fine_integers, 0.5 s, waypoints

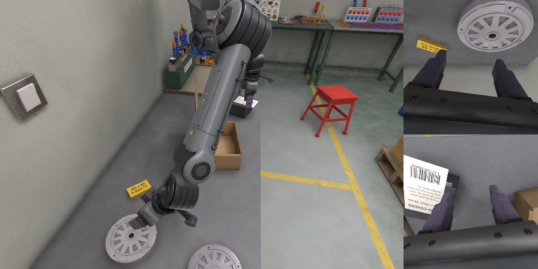R -151 124 125, 0 -1 -100, 28 96 -1, 60. L 370 621 106, 48 -38 -79, 67 74 5, 76. Base. Camera 291 1001 671, -18 -76 -62, -97 23 0
-15058,12416,12457,4394,31075,-119,5965,37005,62150,10638,9170,23268,-2456,7620,0,0,0

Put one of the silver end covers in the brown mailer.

-15051,12438,12458,4393,31077,-111,5965,39426,60314,3747,9701,23028,-2564,7620,-12,-2,1
